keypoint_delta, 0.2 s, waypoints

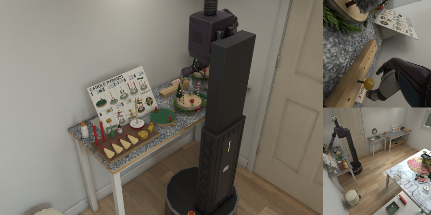R 147 1074 1944, -26 77 59, -91 0 -41, 30, tips 13 10 105, 13 68 105, 5 37 62, -9 34 56, -18 33 50. Base. Camera 1949, -1 57 82, 100 1 0

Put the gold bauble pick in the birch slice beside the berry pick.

R495513510504499502496500499t500499500i500500500m500500500r500501499l500500500 B500500500
